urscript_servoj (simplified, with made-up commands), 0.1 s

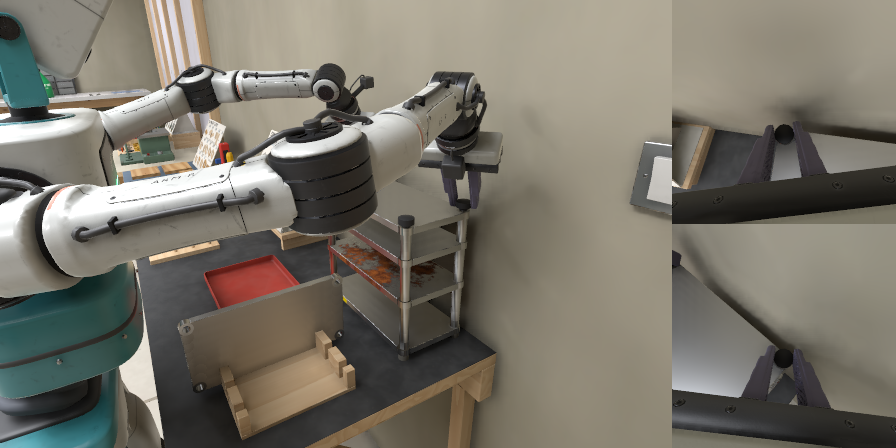R joints 99 27 -90 58 98 -60 -4, 723 -131 320, 49 36 -79, 58 -81 -1, 28. L joints 108 17 -105 62 79 -73 65, 714 170 320, 54 17 -82, 30 -95 0, 28. Torso joints 384. Base. Camera 192 -678 582, 39 84 -38, 89 -44 -5
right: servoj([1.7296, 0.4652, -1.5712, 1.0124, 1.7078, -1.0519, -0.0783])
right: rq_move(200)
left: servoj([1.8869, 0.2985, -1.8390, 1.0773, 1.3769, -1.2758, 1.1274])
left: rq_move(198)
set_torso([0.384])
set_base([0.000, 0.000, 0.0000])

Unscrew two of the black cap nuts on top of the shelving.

right: servoj([1.6752, 0.3929, -1.4476, 0.7615, 1.8595, -1.1824, -0.5621])
right: rq_move(255)
left: servoj([1.8655, 0.1481, -1.8531, 0.8813, 1.3599, -1.4087, 1.3198])
left: rq_move(255)
set_base([0.000, 0.000, 0.0002])
